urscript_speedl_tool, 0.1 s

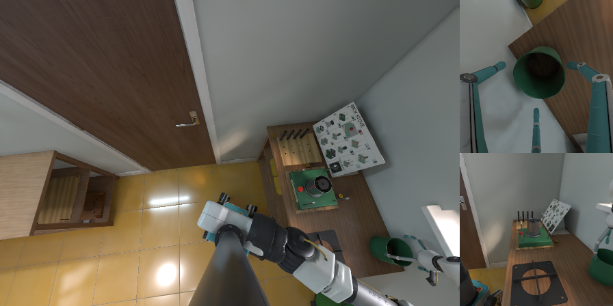R 892 991 -161, 22 97 3, -59 11 80, 148, tips 0 -81 199, 69 40 200, -70 40 200. Base. Camera 1136, -1 93 37, 100 1 0

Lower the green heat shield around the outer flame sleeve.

speedl(in_tool([0.016, 0.010, 0.094, 0.00, 0.00, 0.00]), a=5)
rq_move(38)
set_thumb([0.000, 0.000, 0.000])
set_index([0.000, 0.000, 0.000])
set_middle([0.000, 0.000, 0.000])
set_base([0.000, 0.000, 0.00])
